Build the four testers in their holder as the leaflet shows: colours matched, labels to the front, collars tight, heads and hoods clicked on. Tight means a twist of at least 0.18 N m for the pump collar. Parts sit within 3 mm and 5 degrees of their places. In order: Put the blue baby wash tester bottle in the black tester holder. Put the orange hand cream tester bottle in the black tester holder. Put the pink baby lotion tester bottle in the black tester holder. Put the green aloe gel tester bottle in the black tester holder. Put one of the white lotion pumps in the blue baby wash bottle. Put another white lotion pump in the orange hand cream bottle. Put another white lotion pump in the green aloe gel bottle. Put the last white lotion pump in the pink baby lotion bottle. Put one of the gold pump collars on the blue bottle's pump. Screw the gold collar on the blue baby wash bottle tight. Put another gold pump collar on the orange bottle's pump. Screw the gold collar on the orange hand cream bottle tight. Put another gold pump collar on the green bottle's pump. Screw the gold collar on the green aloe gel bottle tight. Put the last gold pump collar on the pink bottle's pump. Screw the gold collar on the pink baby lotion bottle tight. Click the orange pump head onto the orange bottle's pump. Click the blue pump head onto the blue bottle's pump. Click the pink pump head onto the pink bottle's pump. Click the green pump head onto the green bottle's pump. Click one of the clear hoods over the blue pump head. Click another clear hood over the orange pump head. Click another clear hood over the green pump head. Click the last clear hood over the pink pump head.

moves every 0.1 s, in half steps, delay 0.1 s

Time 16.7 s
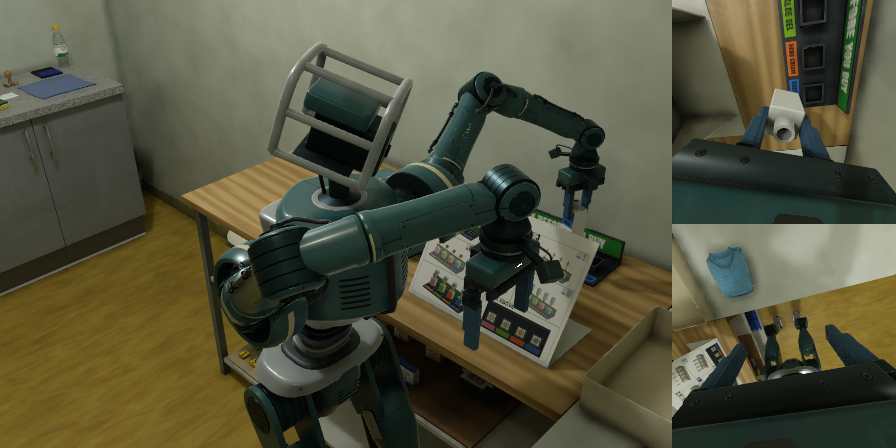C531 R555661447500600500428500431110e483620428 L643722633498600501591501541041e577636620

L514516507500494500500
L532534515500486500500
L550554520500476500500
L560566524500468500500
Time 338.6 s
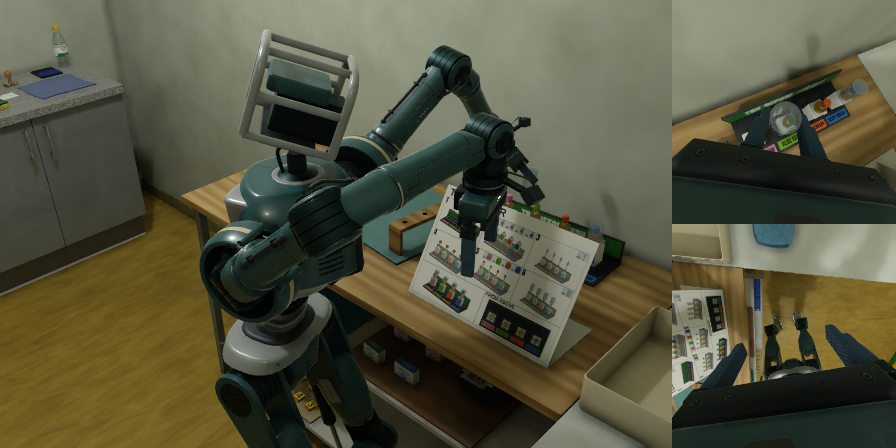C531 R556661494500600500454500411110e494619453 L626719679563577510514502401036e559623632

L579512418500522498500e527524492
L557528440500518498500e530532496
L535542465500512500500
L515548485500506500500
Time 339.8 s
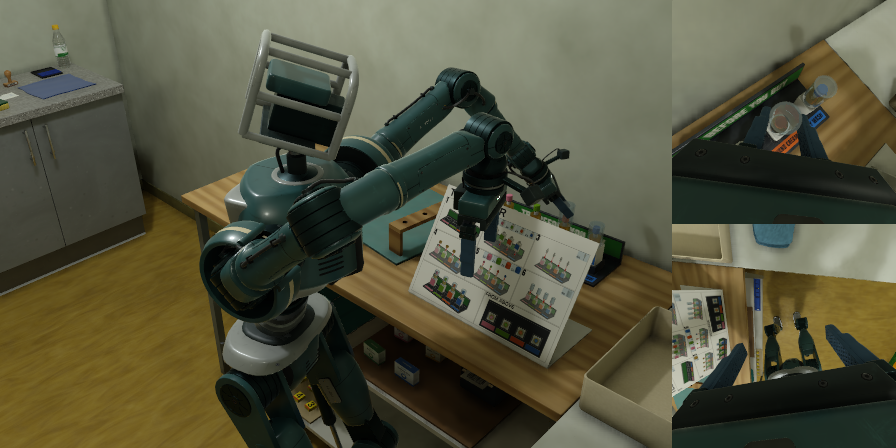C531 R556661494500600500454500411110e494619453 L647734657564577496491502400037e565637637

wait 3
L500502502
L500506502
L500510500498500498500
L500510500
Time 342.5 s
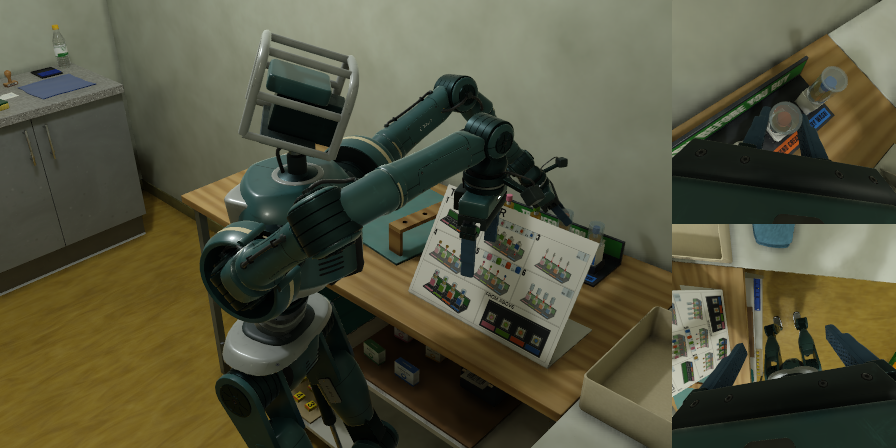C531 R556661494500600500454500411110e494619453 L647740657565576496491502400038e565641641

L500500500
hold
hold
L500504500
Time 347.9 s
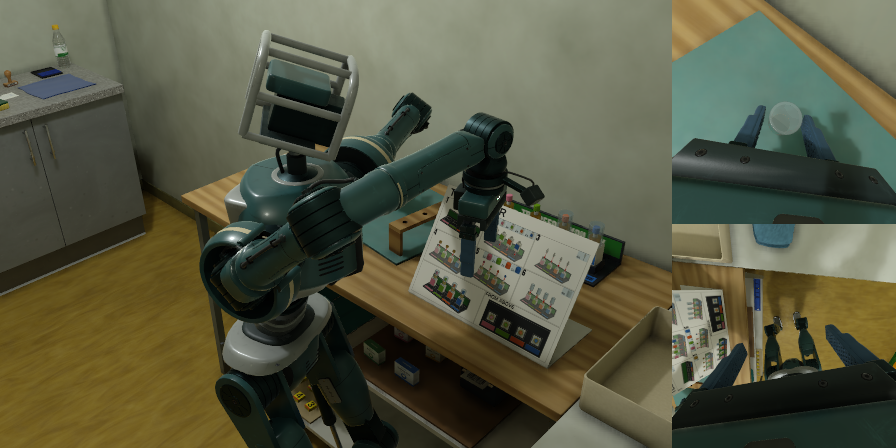C531 R556661494500600500454500411110e494619453 L534759750520577561594502467046e542663667

L500500500500500500460
L500500500500500500490
L500500500500500500490
L500500500500500500490
L500500500500500500490
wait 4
L500480500
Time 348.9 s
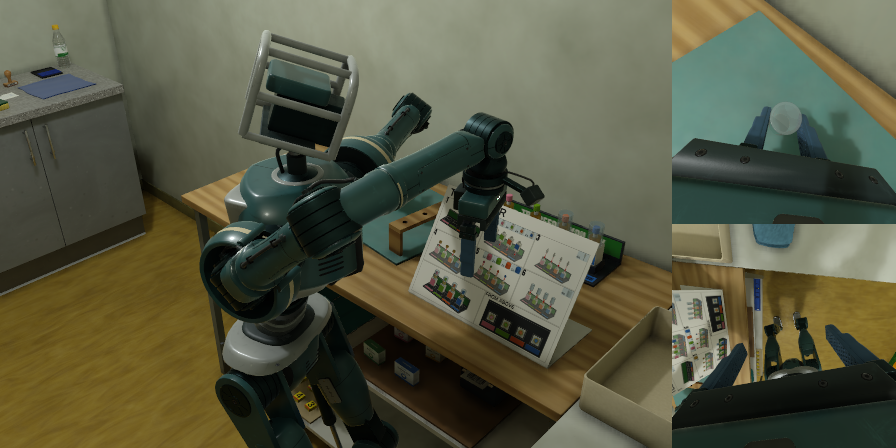C531 R556661494500600500454500411110e494619453 L534759750520577561594502467036e542663667

L502460498
L515446489500506500500
L532440475500514500500
L562438455500522500500
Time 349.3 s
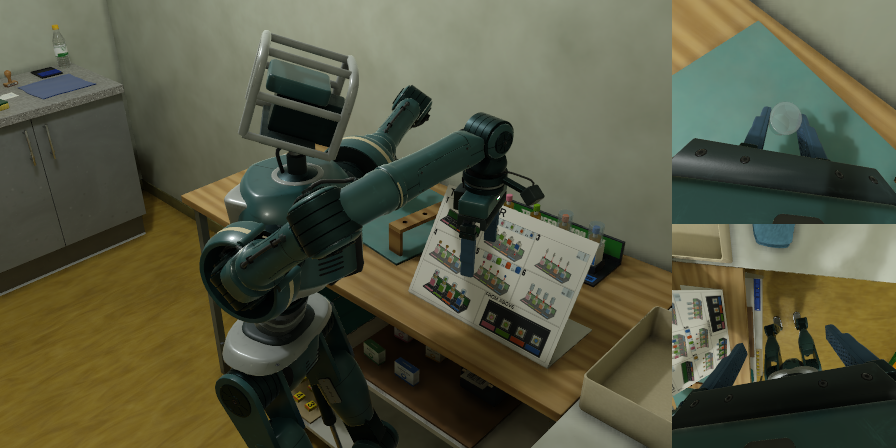C531 R556661494500600500454500411110e494619453 L536751749521577561594502465036e542656666

L585442439500530500500
L600450428500536500500
L607456422498540500500e499432466
L609462419498542500500e497442468
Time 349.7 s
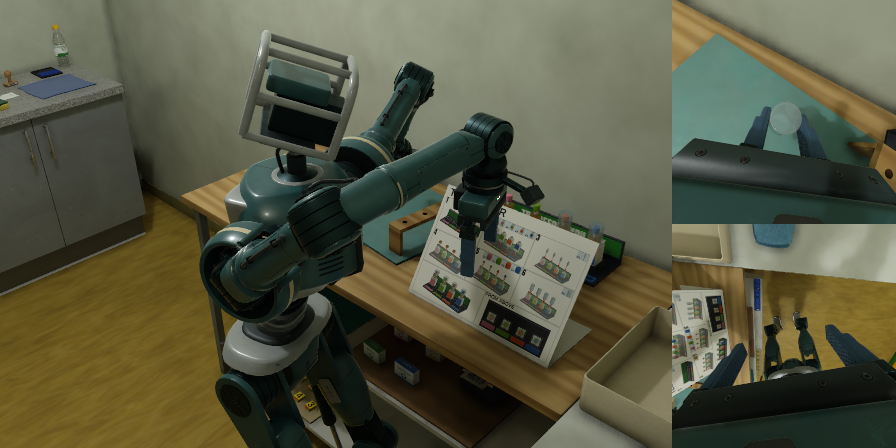C531 R556661494500600500454500411110e494619453 L552739737533576555585502447036e542639659

L609464417500546500500e498452470
L609466417500548500500
L609468417498546500500
L609468417498546498500
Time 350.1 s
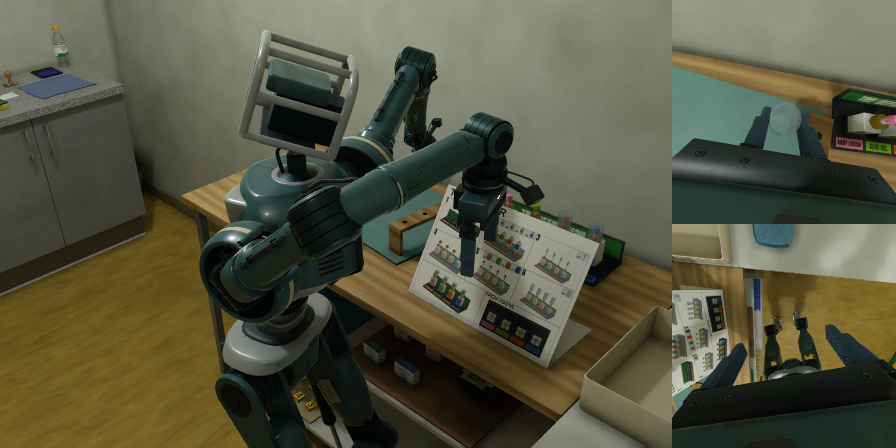C531 R556661494500600500454500411110e494619453 L575731719549577541563502422036e542628652

L607466416500548498500
L605466416500546500500
L605468418500544500500
L605472416500542500500e539496467
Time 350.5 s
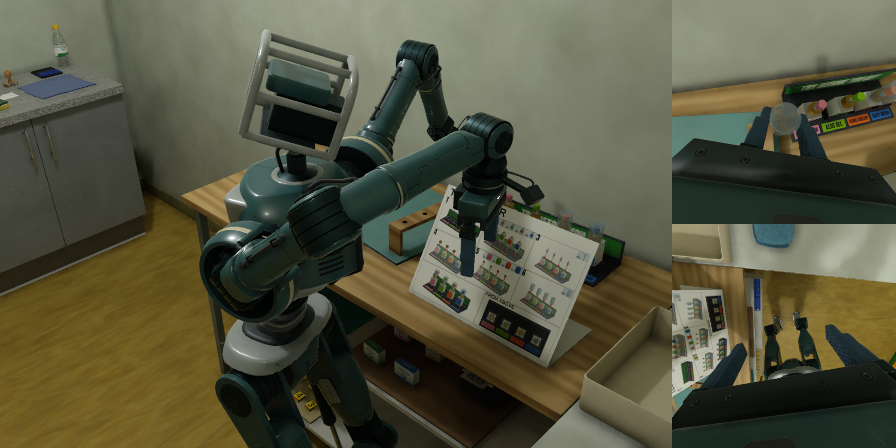C531 R556661494500600500454500411110e494619453 L598724700560577522532502405036e543622647

L603478416498540500500e545502466
L601488420498534500500e544512472
L592500429500530500500e542520479
L567520447500522498500e533528495
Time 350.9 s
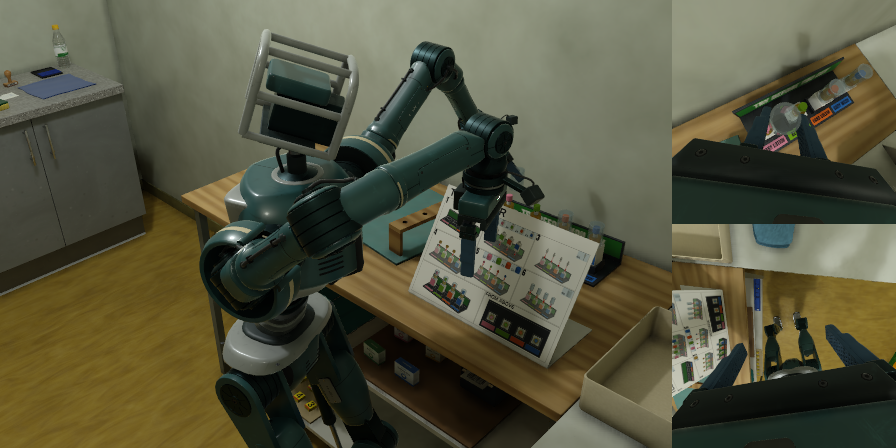C531 R556661494500600500454500411110e494619453 L621719682563577503503501400036e552623639

L541538467500514498500e521534512
L517546485500508500500
L504544496
L500542500
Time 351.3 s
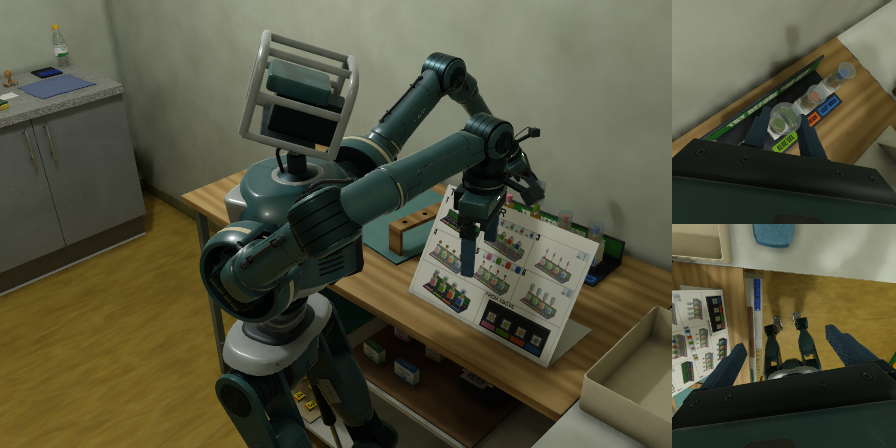C531 R556661494500600500454500411110e494619453 L631726673563577495491502400036e558629640

L500536502
L500522502
hold
hold
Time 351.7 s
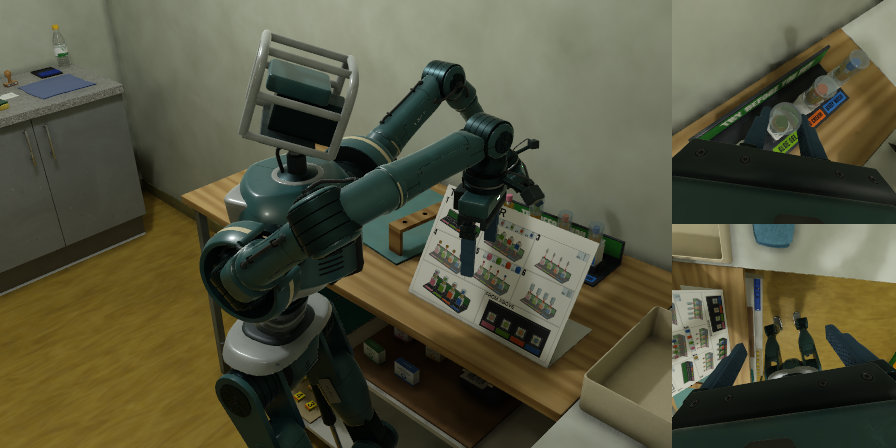C531 R556661494500600500454500411110e494619453 L631733673563577495491501400036e558634644

hold
hold
hold
L500500498500500498500
hold
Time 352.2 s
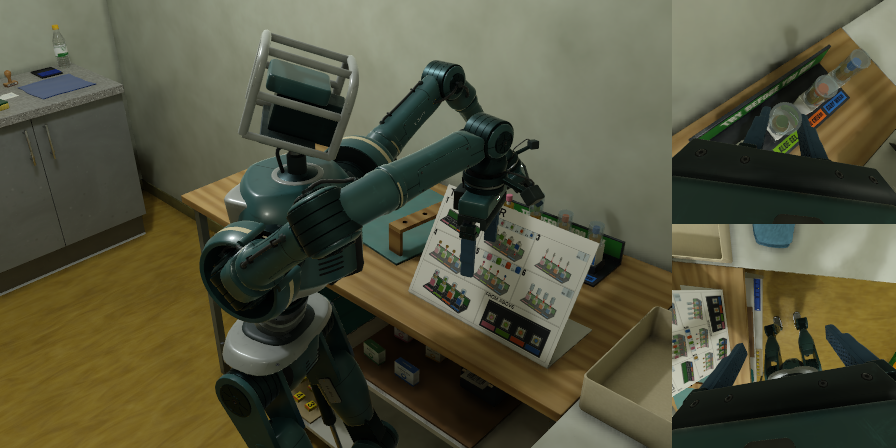C531 R556661494500600500454500411110e494619453 L631734674563577495491502400037e558634644

L500502500
L500508500
L500512500
hold
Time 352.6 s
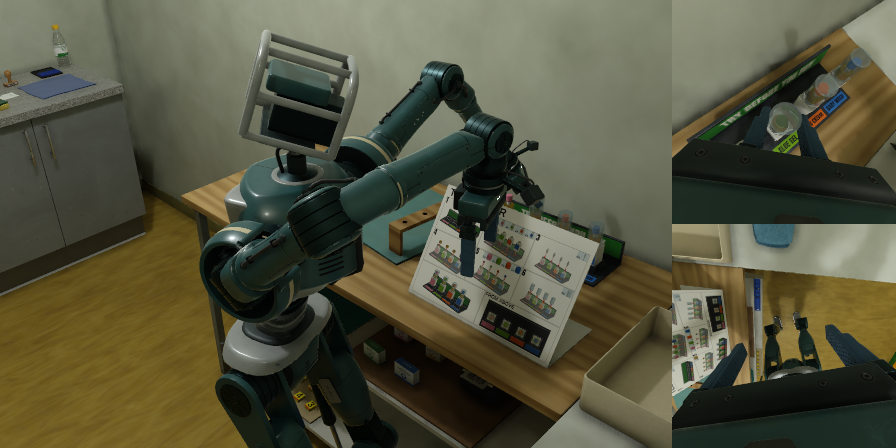C531 R556661494500600500454500411110e494619453 L631735673564577495491502400037e557635645

hold
hold
L500510500
L500522500
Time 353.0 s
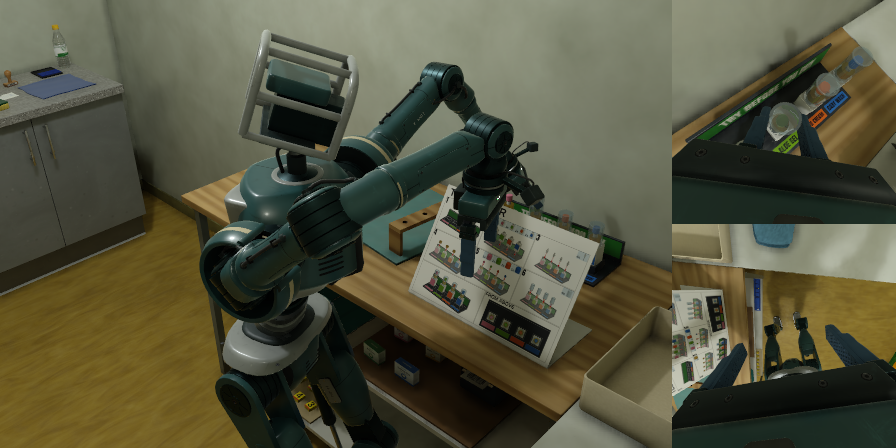C531 R556661494500600500454500411110e494619453 L631735673564577495491502400037e557636646

L500524500
L500518500
L500514500
L500514500
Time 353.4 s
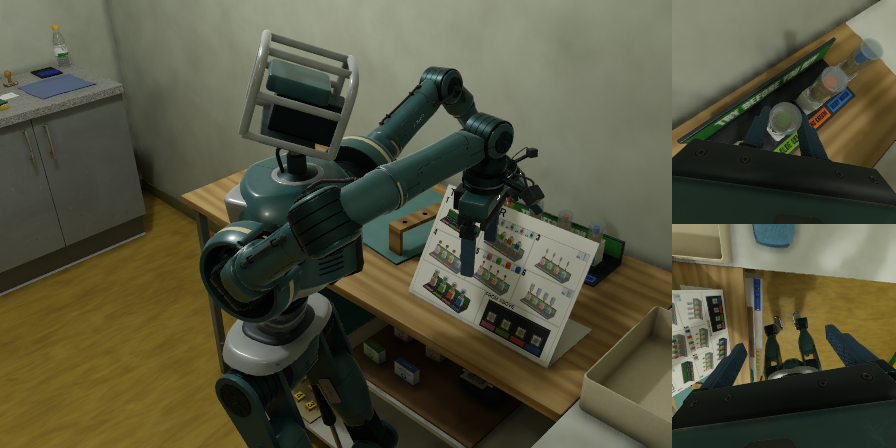C531 R556661494500600500454500411110e494619453 L631740673564577495491502400037e557639648

L498516500
L498518500
L500518500
L498516500
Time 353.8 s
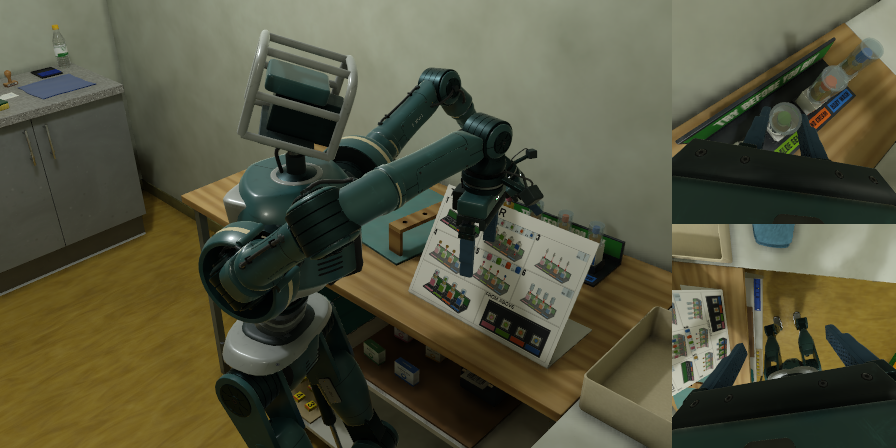C531 R556661494501600500454500411110e494619453 L631740673565576495491502400037e557640649

L498508502
L498500502
L498494500
L498490500500500502500
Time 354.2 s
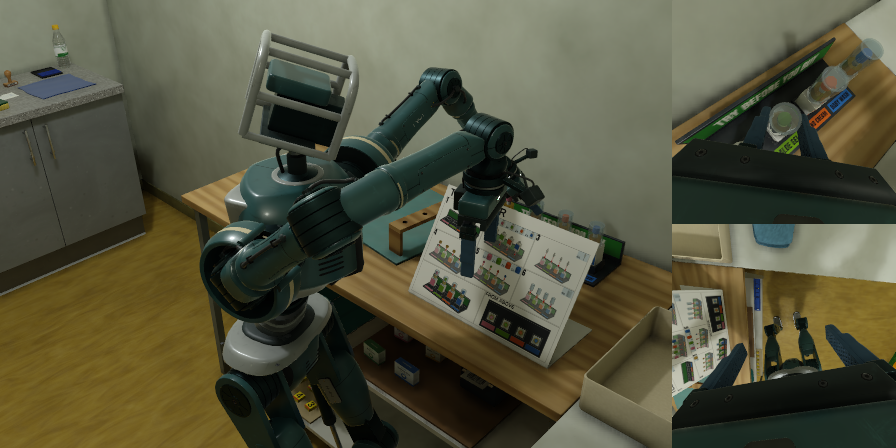C531 R556662494500600500454500411110e494619453 L631740673564577495491501400037e557639649

hold
hold
hold
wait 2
L500504500
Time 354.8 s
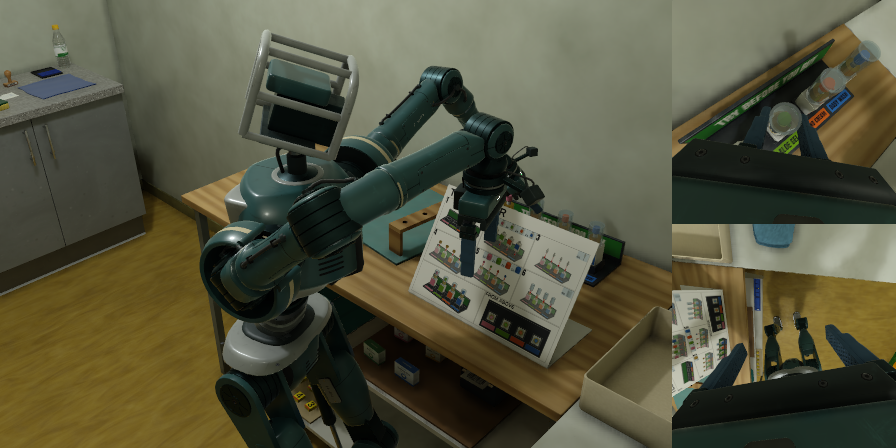C531 R556661494500600500454500411110e494619453 L631739673564577495491501400037e557638648

L500508500500500500511
L498508500
hold
L500500500
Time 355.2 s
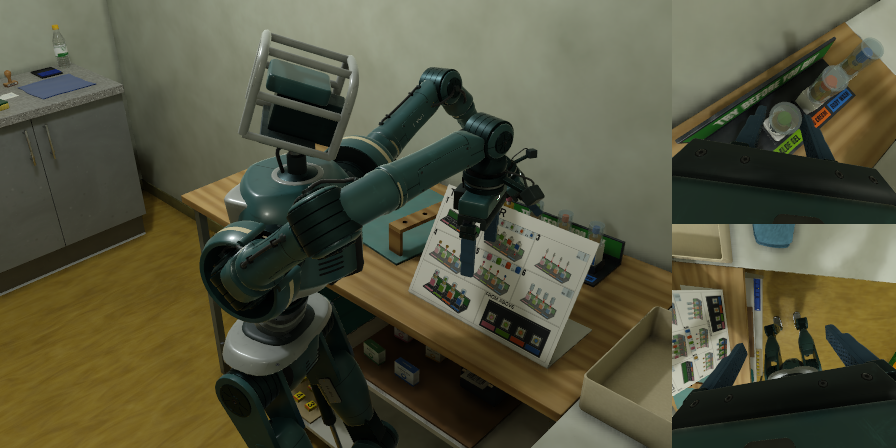C531 R556661494500600500454500411110e494619453 L631740673564577495491501400048e557639649

hold
hold
L500486500
L500472500
L500460498
